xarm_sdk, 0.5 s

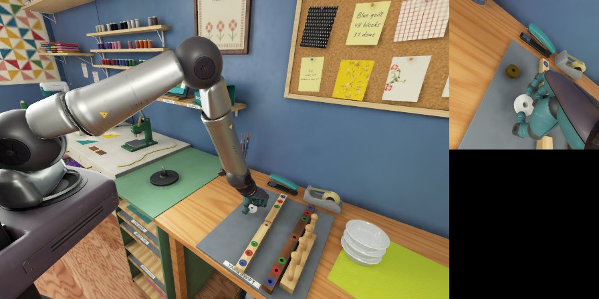R 454 -396 793, 0 0 -100, 86 -51 0, 19, tips 17 22 107, 17 70 108, 6 44 66, -10 40 59, -21 40 53. Base. Camera -187 -437 1328, 89 22 -40, 25 -97 2
arm.set_servo_cartesian([454.4, -395.7, 793.4, -180.0, 0.1, 59.6])
arm.set_gripper_position(172)
arm.move_thumb(17.0, 22.3, 106.8)
arm.move_index(17.2, 69.7, 108.0)
arm.move_middle(6.0, 43.8, 65.6)
arm.move_ring(-9.6, 40.4, 58.7)
arm.move_little(-21.2, 39.7, 53.0)
base.move(0.0, 0.0, 0.0)

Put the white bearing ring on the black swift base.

arm.set_servo_cartesian([454.9, -395.7, 807.8, -180.0, 0.0, 59.7])
arm.set_gripper_position(41)
arm.move_thumb(17.4, 27.5, 105.0)
arm.move_index(18.2, 63.0, 105.8)
arm.move_middle(6.0, 44.8, 63.6)
arm.move_ring(-10.6, 42.3, 56.0)
arm.move_little(-21.2, 40.7, 51.0)
